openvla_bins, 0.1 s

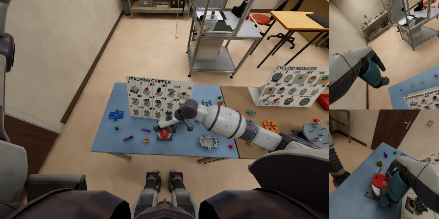R 1 146 725, -6 63 78, -100 -5 -4, 29, tips 24 25 134, 24 92 136, 9 56 79. L -182 -441 365, 0 50 87, 0 87 -50, 12, tips 22 -35 154, 23 -81 155, 9 -54 93. Base. Head 0 60. Camera 748, 0 -50 -87

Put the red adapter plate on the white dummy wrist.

128 127 126 128 128 128 65 128 128 128 128 128 128 128 128 128 128 128 128 128 128 128 26 128 128 128 128 128 128 128 128 128 128 128 128 128 128
